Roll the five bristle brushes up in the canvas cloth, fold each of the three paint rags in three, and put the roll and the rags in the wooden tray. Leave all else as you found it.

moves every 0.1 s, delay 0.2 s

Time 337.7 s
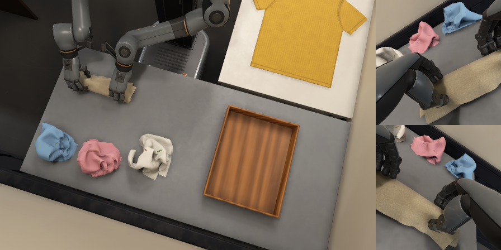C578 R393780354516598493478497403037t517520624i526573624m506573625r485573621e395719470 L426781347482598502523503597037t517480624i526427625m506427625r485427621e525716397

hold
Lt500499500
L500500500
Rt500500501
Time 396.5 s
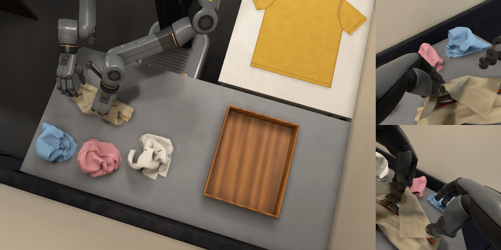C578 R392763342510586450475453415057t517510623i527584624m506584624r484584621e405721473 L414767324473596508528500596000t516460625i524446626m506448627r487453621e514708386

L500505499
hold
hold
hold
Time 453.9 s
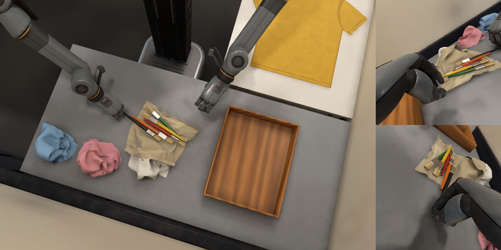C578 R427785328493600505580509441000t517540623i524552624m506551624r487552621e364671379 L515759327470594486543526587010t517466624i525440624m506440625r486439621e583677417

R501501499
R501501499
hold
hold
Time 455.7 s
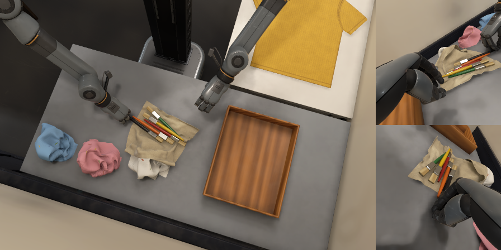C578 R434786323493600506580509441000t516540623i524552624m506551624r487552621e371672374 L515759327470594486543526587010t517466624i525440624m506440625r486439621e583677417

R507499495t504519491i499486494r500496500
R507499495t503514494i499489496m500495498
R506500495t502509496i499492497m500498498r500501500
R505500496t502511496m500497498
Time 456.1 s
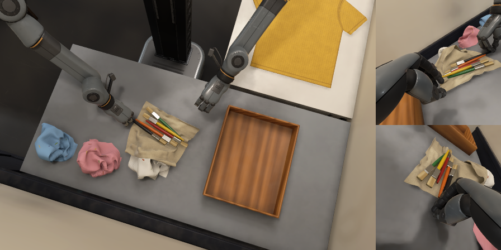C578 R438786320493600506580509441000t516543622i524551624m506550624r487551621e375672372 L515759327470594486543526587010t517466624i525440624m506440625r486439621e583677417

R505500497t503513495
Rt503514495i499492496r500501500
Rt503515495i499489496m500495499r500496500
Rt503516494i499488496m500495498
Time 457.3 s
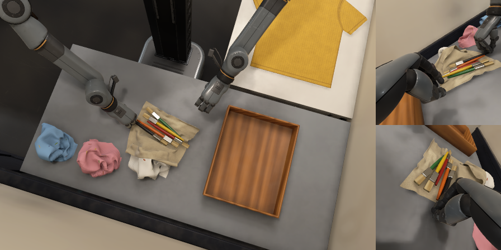C578 R441786319493600505580509441000t515541623i524549624m506550624r487552621e378672370 L515759326471595487543525587006t517464624i525441624m506442625r486441621e583677415

Rt502504499 L500511466505501496500i500504500
Rt502505498 L500511465505500496500t500499499i500502500m500501499
Rt503513496i500495498m500497499 L500510465505500496500t500494498i500503499m500502499
Rt503516495i499493497 L500510464505501496500t501488496i500506498m500504498
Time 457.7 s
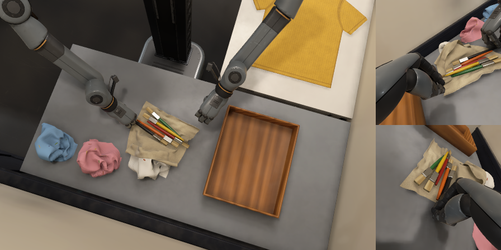C578 R441786318493600506580509441000t515540623i524549624m506550624r487552621e378672370 L514764315474596494545518588000t517459624i524446625m506448625r487447621e585674396

Rt503517493i499493496m500496498 L500510464505501496500t501487496
Rt503510496i500496498m500498499 L500510465505500495500t501496499i500502499m500502500
Rt503509497i500497498 L499510468505500496500i500502499
Rt504515495i500494497m500497499 L499510472504500497500t501497499
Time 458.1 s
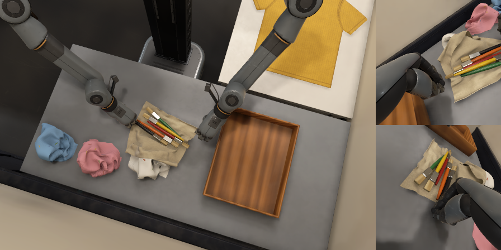C578 R441786319492600505580509441000t515542623i524549624m506550624r487552621e378672370 L514769300480598502546508588000t517456623i524446625m506449624r487448621e580670374

Rt504517493i499493496m500496498 L497511481502501498500t500497499m500501499
Rt503514495i500494497m500497498 L496512489501501499500m500501499
Rt503512496i500496498m500498499 L497513494
Rt503514495i500494497m500497498 L496513495
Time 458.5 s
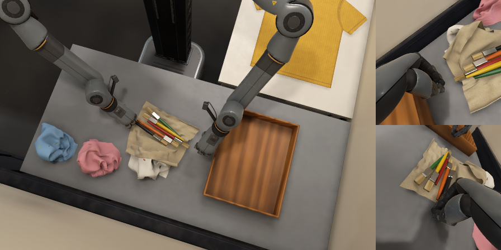C578 R441786318493600506580509441000t515541623i524548624m506550624r487552621e378672370 L514773289484598508547501588000t517457623i524446625m506449625r487448621e572668359

L496513495
Rt503513496i500495498m500497499 L496512495
Rt503509497i500498498m500499499 L496512496
L496513496
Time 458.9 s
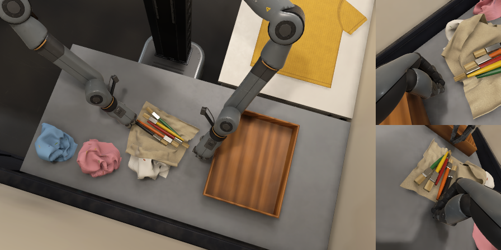C578 R441786319492600506580509441000t515541623i524548624m506550624r487552621e378672370 L512780285484598508548500588000t517457623i524446625m506449625r487448621e569673357

R500501500t503508497m500499499 L497510496
Rt503511496i500496498m500498499 L498506497
Rt503510497i500497498 L499503499
Rt503514495i500495497m500497499
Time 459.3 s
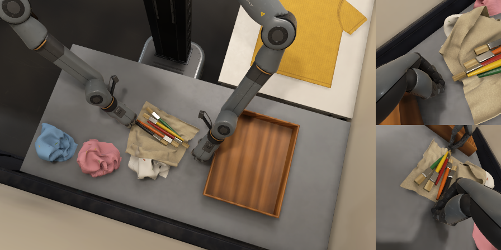C578 R441786318493600505580509441000t515541623i524548624m506550624r487552621e378672370 L511784284484598508547500588000t517457623i524446625m506449625r487448621e565678356

Rt503515495i500494497 L500500500
hold
Rt504515494i500494497m500496498
Rt504513495i500495497m500497498
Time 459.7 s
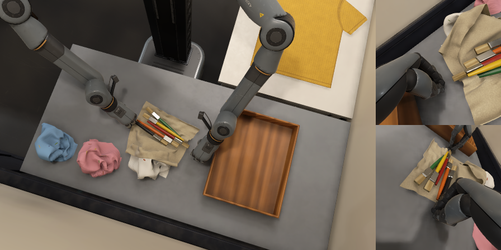C578 R441786318493600506580509441000t515541623i524548624m506550624r487552621e378672370 L510786283484598508547500588000t517457623i524446625m506449625r487448621e565679356

hold
R501501499t504516494i499493496m500496498 L499500501
R502500498t504518493i499492496 L498500501
R504500497i499493496 L496500502
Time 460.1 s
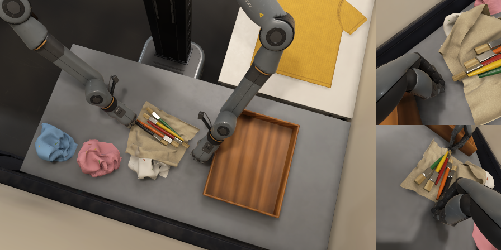C578 R441786318493600506580509441000t515541623i524548624m506550624r487552621e378672370 L510786283484598508547500588000t517457623i524446625m506449625r487448621e565679356

R506500496t504516494i500494497 L494500503
R506500495t504512496i500496498m500497499 L493500503
R506500495t503509497i500498498m500498499 L493500504
R506499496t504512496i500494498m500495499r500496500 L494500504
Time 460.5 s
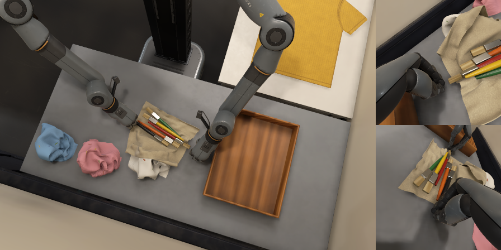C578 R442786317493600506580509441000t514541623i524548624m506550624r487552621e380671369 L509786284484598508547500588000t517457623i524446625m506449625r487448621e565679356

R507499496t504515495i499492497m500494499 L494500503
R506499495t503510497i500498499m500499499r500501500 L496500502
R506499495t503506498i500500499m500500499 L496499502
R506499495499500499500t502505499i500501500m500501499 L496499503
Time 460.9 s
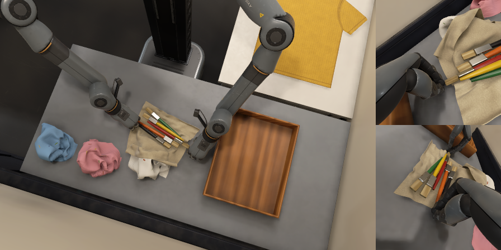C578 R444785316492600506580509441000t515541623i524548624m506549624r487550621e383671368 L506786285484598508547500588000t517457623i524446624m506449625r487448621e565680356

R507499496t503513496i500497499m500498499r500501500 L494500503500500500500
R508499496t505524490i499492496m500493497r500498500 L493500504
R509499495t505522492r500496500 L492500504
R506501496t504507498i500501500m500499499r500501500 L495501502
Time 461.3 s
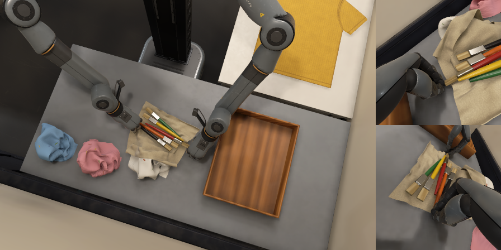C578 R447785314493600505580509441000t514538624i523544623m506550624r487552621e385671367 L506785286485599508547500588000t517457624i524447624m506449625r487448621e565679356

R503502498t505513495i500497498m500498498r500502500 L497501501
R502502499t505515495i500496498m500497498r500502500
Rt505521491i499492496m500495497
Rt505522491m500494497
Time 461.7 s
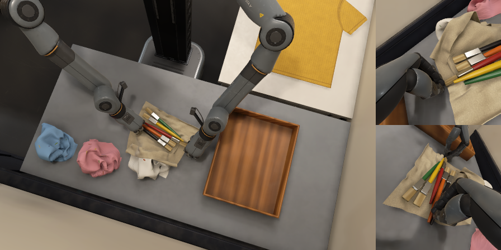C578 R450784312493600505580508441000t514541623i524547624m506550624r487551621e387671366 L503785287485598508547500588000t517457623i524446624m506449625r487448621e565680356

Rt505522490i499490495 L500500500
Rt505518493i499493497m500495498
Rt504509497i500498499m500498499
R500502501t503501499i500502500m500500501
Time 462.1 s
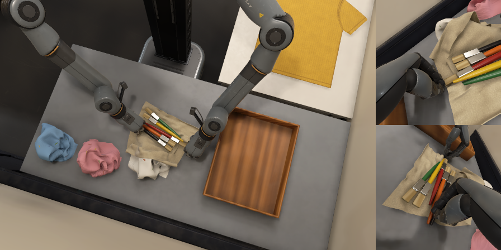C578 R450784311493600505580508441000t514543623i524548623m506551624r487551621e388671365 L503785287485598508547500588000t517457623i524446624m506449625r487448621e565680356

R501502500t502501499i500502500
R503502498i500502501
R505502497i500502501m500501500
R506501496
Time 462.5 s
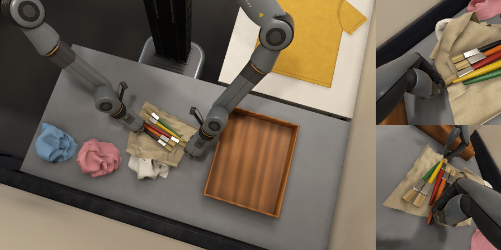C578 R450784311493600505580508441000t514540623i524549623m506550624r487551621e388671365 L503785287485598508547500588000t517457623i524446624m506449625r487448621e565680356

R506501496t501503499
R506502496
R506502497i500503501
R506502497
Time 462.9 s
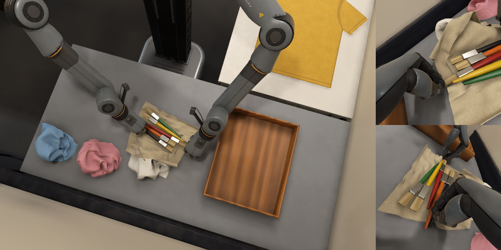C578 R452784310493600505580508441000t514540623i524548623m506551624r487551621e391670364 L503785287485598508547500588000t517457623i524446624m506449625r487448621e565680356

R506502496t502509497i500497499m500495499r500496500
R505502497t504518493i499491497m500492498
R503503498t505525489i499487495m500491497
R502503499m500492496
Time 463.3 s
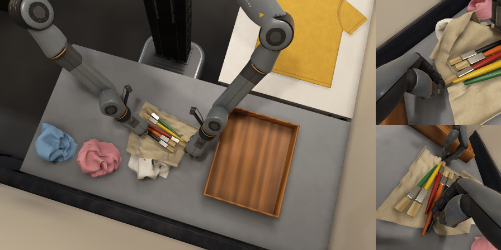C578 R455784308493600505580508441000t514540623i524548623m506550624r487551621e395670363 L503785287485599508547500588000t517457623i524446624m506449625r487448621e565680356

Rt506525489
Rt506525489
Ri499489494
Rt507526489m500492496
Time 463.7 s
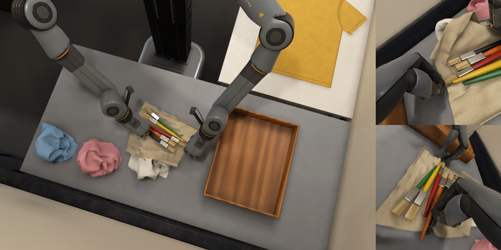C578 R456784307493600505580508441000t513541622i523545623m506548624r487547621e397670363 L503785287485598508547500588000t517457623i524446624m506449625r487448621e565680356

hold
hold
hold
hold
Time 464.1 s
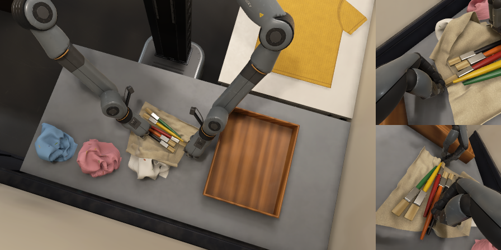C578 R456784307493600505580508441000t514541623i523545623m506549624r487547621e397670363 L503785287485598508547500588000t517457623i524446624m506449625r487448621e565680356

hold
hold
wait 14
R499500501t506524490i499489495m500493496 L500498499
R499498501t505516494i500495498m500497498r500503500 L501496499t501499500i500501500m500499500r500498500
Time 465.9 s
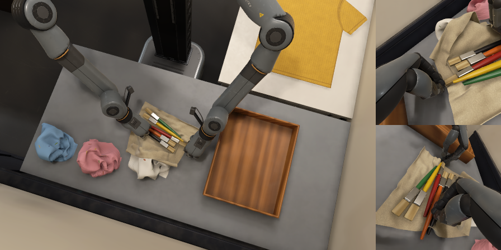C578 R456784307493600505580508441000t514541623i523545623m506549625r487547621e397670363 L503785287485598508547500588000t517457623i524446624m506449625r487448621e565680356

R500494500t504502499i500505501m500504499r499508500 L503493499t500504500i500498500m500496500r500496500
R500490500t503495501i501512502m500508500r499508500 L504491500t500506500i500497500m500495500r500495500
R500488500500502500500t503494501i501512502m500506500r499507500 L503489499
R501489499499504499500t502495501i501506500 L502490499
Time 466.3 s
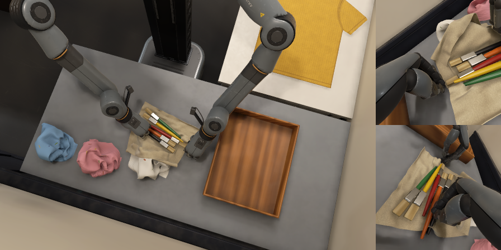C578 R456783307493600505580508441000t514542623i524549624m506551625r487550621e396669363 L504784287485598508547500588000t517458624i524445625m506447625r487446621e565678356

R502491497498509498500 L501492498499500501500m500499500r500499500
R502494496498513498500 L499494497498500501500
R503495496497515498500 L498494497497500501500
R504496496496516497500e486524515 L498494497497500501500
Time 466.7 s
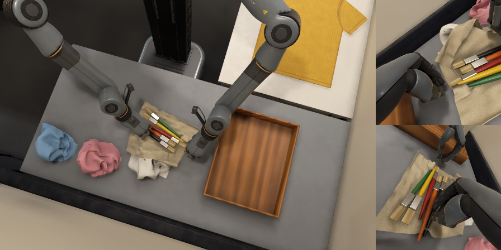C578 R457778307495600504576506435004t517536624i524558625m506557625r487557621e391668364 L505779286484598507547501588004t517463624i524443625m506443625r487443621e567675356

R503496495496516497500e490523515 L498496498498500501500
R504496495496517497500e494523514 L497495497498500502500
R504496495496517497500e497522513 L498495497498500502500
R504495495496516497500e500521512 L498495498497500501500
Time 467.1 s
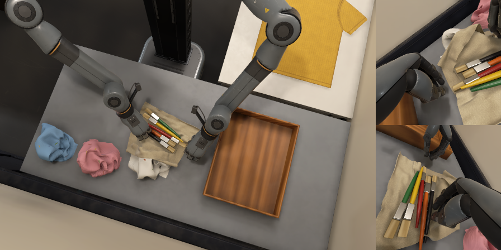C578 R458776304499600500559500419005t517536624i524558625m506557625r486557621e385677370 L504777285483598504547505588004t517463624i524443625m506443625r487443621e568676358

R504495495496516497500e503519510 L498495498497500501500
R505496496496516497500 L497495498498500502500
R505496495496517497500 L497495497498500502500
R504496495496517497500 L498495496497500501500
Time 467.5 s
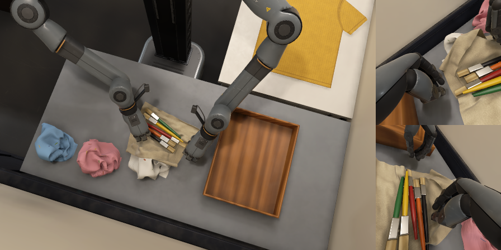C578 R460773302503600494536493407005t517536624i524558625m506557625r486557621e384686375 L503775283481598500547510588004t517463624i524443625m506443625r487443621e569678361

R505496495496517497500 L498496497497500501500
R505495495496516498500 L498495497497500501500
R505495495496516498500 L498495497498500502500
R505496495496516497500e516508502 L498495498498500502500
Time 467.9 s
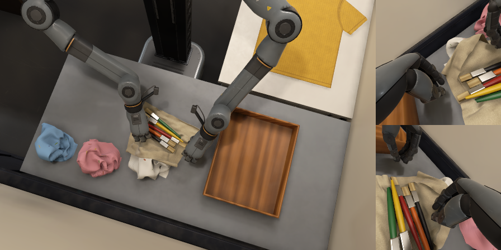C578 R462771299506599487510486401005t517536624i524558625m506557625r486557621e388693378 L502773282479598496547514587004t517463624i524443625m506443625r487443621e569680363

R505496496496517497500e517507501 L497495497497500501500
R505495495496517498500 L497495497497500501500
R505495495496517498500 L498495497498500501500
R505495495496516497500 L498495498498500501500
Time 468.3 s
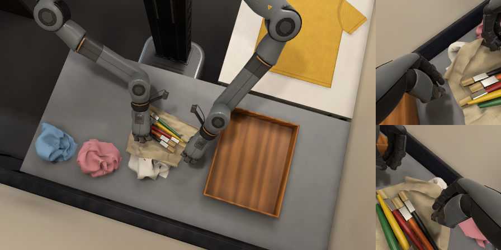C578 R465769296506598480485481403005t517536624i524558625m506557625r486557621e395697380 L501771280476597492546518587004t517463624i524443625m506443625r487443621e570682365

R505496496497515497500 L498495497497500502500
R504496496497514498500 L498496498
R504497497497511498500 L498497498499500501500
R503498498498507499500
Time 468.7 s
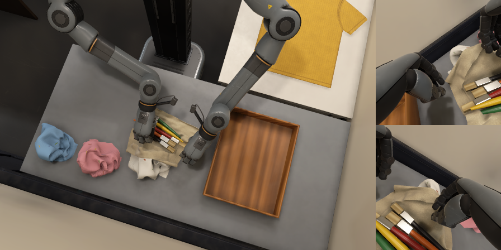C578 R467767294504596474461477411005t517536624i524558625m506557625r486557621e404700381 L500768279474596489546522586004t517463624i524443625m506443625r487443621e570684367

R501499499499504500500 L499499500499500500500
hold
hold
L500500500
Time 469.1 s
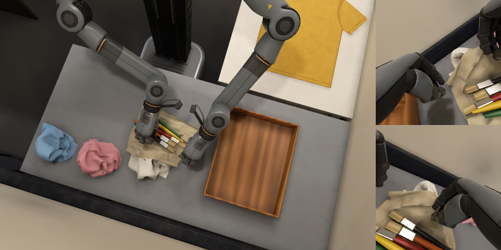C578 R468766293502596470450476417005t517536624i524558625m506557625r486557621e410700381 L499767278474596487546524586004t517463624i524443625m506443625r487443621e570685367

B499500500
B491500500
B476500500
B461500500
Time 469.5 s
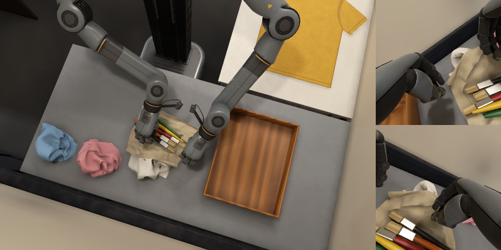C578 R468766293502596470450476417005t517536624i524558625m506557625r486557621e410700381 L499768279474596487546524586004t517463624i524443625m506443625r487443621e570685367

B452500500
B450500500
B455500500
B467500500
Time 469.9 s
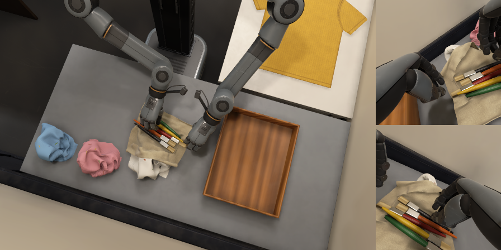C578 R473766310502596470450476417005t517536624i524558625m506557625r486557621e415700395 L504767295474596487546524586004t517463624i524443625m506443625r487443621e574685381

B484500500
hold
hold
R499501498
